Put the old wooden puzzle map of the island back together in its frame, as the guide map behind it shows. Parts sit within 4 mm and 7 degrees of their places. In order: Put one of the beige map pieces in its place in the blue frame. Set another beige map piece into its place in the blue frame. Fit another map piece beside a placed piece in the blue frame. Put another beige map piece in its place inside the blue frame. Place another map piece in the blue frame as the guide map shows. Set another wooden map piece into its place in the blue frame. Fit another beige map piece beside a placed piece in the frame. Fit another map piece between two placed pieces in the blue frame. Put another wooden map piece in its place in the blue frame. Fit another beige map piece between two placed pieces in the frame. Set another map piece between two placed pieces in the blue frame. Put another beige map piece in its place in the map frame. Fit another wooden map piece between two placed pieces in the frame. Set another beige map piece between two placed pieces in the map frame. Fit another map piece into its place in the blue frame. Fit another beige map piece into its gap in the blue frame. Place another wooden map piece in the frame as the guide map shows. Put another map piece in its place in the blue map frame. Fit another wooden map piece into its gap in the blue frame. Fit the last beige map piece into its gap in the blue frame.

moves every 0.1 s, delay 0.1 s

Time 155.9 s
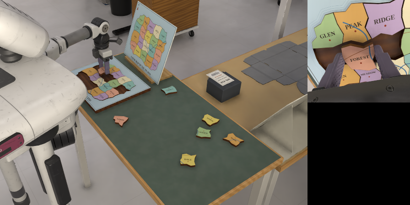C538 R438735608499600500555500417052e387676535

hold
R500500500
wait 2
R500500500
R500502500
R500504500500499500500
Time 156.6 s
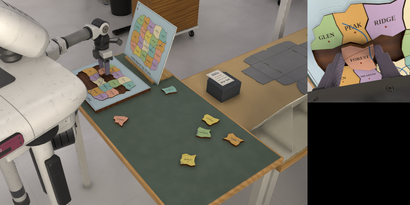C538 R438736608499600500555500417052e387676535

R500505500
R500505500
R500505500
R500504500
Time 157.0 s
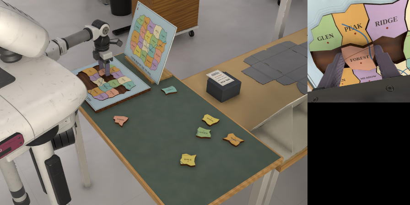C538 R438737608499600500556500417052e387677535

R500503500500501500500
R500502500
hold
hold
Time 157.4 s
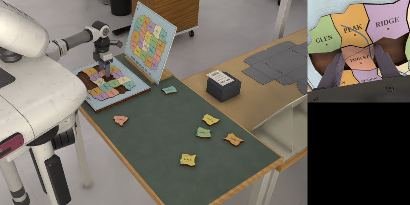C538 R438739608499600500555500417052e387678535

R500500500500500500510
R500500500500500500507
hold
hold
hold
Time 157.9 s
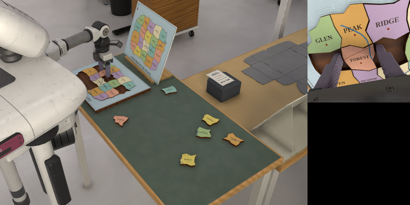C538 R438739608499600500555500417059e387678535

hold
R500496500
R500492500
R502487498
R505484496500501500500
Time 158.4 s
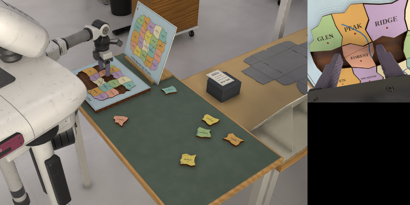C538 R438737608499600500555500417059e387677535

R513483489500504500500
R522485481500506500491
R533491473500509500500
R541496466499511500500
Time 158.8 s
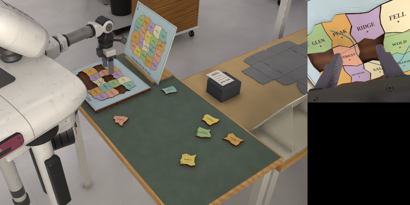C538 R445730602499600500550501413059e387673534

R546499462499513500500
R549500460499513500500
R550500459500513500500e515502506
R549500459500513500500e519502507
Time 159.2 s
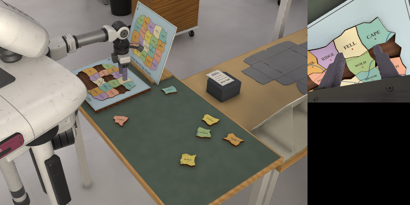C538 R465730586498600500533500406050e391671535

R548501459499513500500
R549500460499513499500
R550500459500514499500
R549500459500514500500
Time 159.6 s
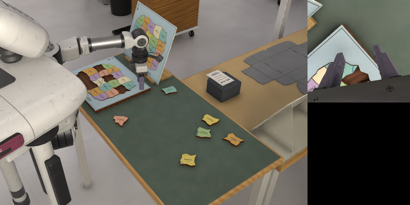C538 R485730569499600500514500401050e400672538

R549500459500513500500
R549500460499513500500
R549500460499513499500
R549500460500513499500
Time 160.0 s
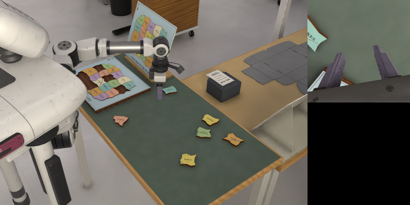C538 R506730552498600500494500400050e416671541

R548500459500513500500
R549500459500513500500
R549500460500513500500
R549500460500514499500
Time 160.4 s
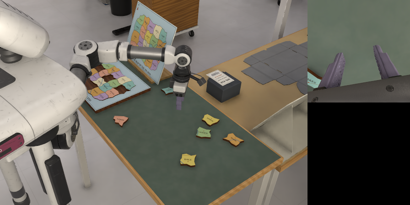C538 R527730534499600500475500403050e436671540

R548500460500514499500
R548500459500513499500
R549500459500513500500
R549501460500513500500
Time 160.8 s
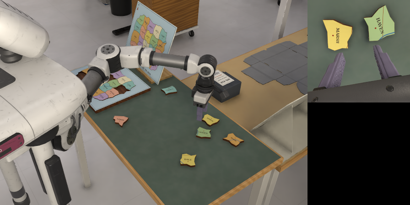C538 R548730517499600501456500410050e457672534

R548503461500513499500
R546505462500512499500
R540509467500511499500
R532512473500509499500
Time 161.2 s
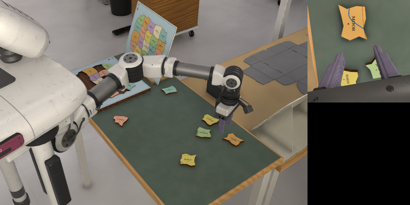C538 R568731500499600500440500420050e479674521

R521513483500506499500
R512511491
R505509497500501500500
R501507499
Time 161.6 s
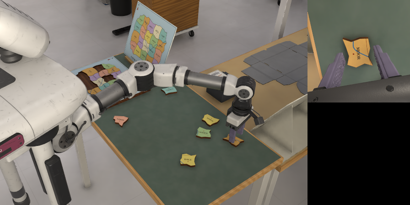C538 R576736494499600501434500425050e488677513

hold
R500501500
hold
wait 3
R500501501500499500500
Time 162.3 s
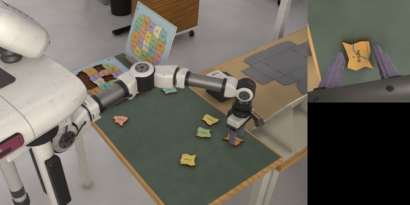C538 R576738494499600500434500425050e489678512

R500503501
R500504500
R500505500
R501505500
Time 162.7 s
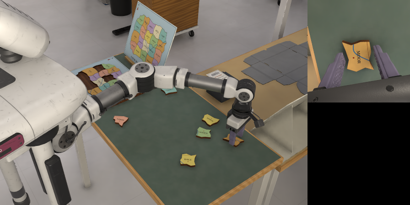C538 R576739494499600500435500424050e489679513

R500504500
R500503500
R500502500
hold
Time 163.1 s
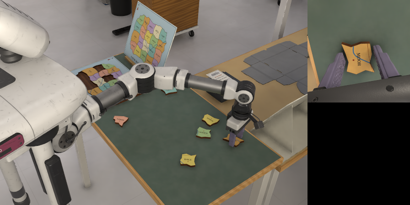C538 R576741494499600500435500424050e489679513

R500500500500500500482
hold
R500500500
hold
hold
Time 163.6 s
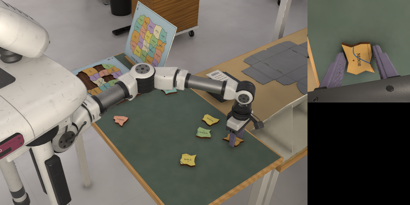C538 R576741494499600500435500424043e489680513

hold
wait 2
R500496500
R500491500
R498484501500499500500
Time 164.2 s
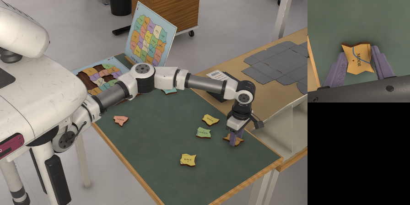C538 R576740494499600500435500424042e489679513

R495480504500496500500
R487478509500490500500
R478479515500484500500
R468484523500476500500
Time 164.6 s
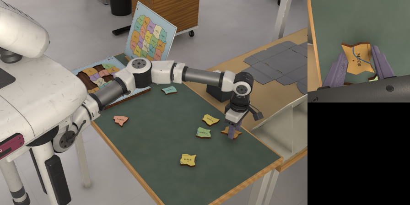C538 R572731497499600501443500418042e486675515

R460490529499470500500
R455495532499467500500
R453499533500465501500e454496528
R452500534500464501500
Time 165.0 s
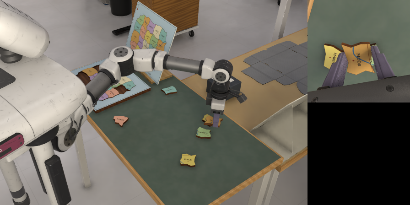C538 R555727509500600500483500401042e470670527

R452500534499464501500
R452500534499465500500
R452500534500465500500
R452500534500464501500
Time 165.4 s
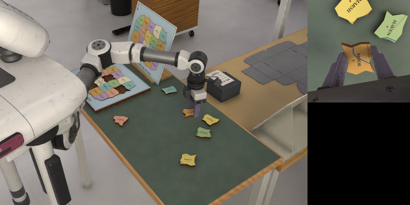C538 R535727523500600500535500406042e449668536

R452500534500464501500
R453500533500464501500
R453500533500464500500
R452500534500465500500
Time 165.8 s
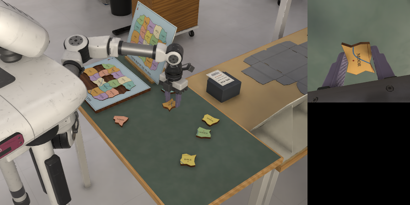C538 R514727537499600500578500437042e428665539

R452500535500465501500
R453500534500464501500
R453500534500464500500
R452500534500465500500
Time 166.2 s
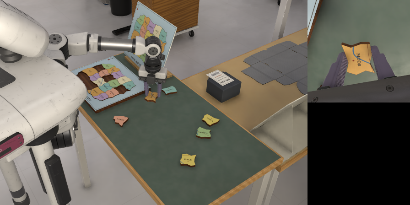C538 R494727552499600500599501486042e408662538

R452500534500465501500e465499490
R453500534500465501500e468499489
R454500533500466500500
R458500529500469500500
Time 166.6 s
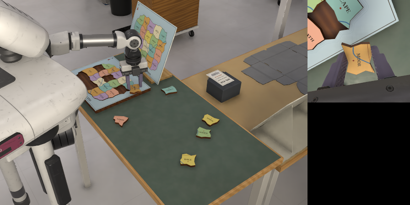C538 R474728566499600499593501537042e393661533

R465500525500473500500
R475502519500481501500
R484505512500488501500
R492508505
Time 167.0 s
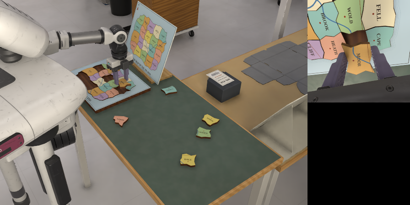C538 R460728576499600499575501566042e385660530

R497511501501498500500
R500512500
R500511500
R500509500
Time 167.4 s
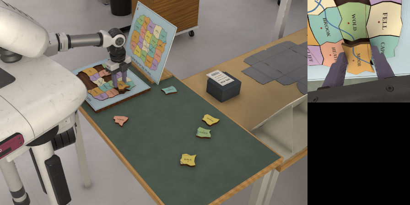C538 R459733577499600500572501569042e384661530

R500506500
R501503500
hold
R500500500
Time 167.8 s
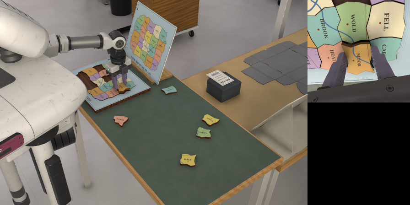C538 R459735577499600500572501569042e384662530

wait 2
R500501500
R500502500499500500500
R500504500
R500505501
